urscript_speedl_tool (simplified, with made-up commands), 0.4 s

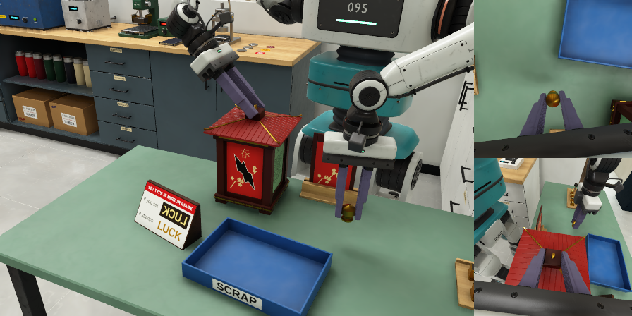R 44 322 871, 65 71 -29, -40 0 -92, 35. L 234 472 677, 1 100 1, -98 0 22, 28. Base. Camera 555, 0 46 89, 100 -1 0

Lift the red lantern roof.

right: speedl(in_tool([0.000, 0.000, 0.000, 0.00, 0.00, 0.00]), a=5)
right: rq_move(254)
left: speedl(in_tool([0.000, 0.000, 0.096, 0.00, 0.00, 0.00]), a=5)
left: rq_move(255)
set_base([0.000, 0.000, 0.000])
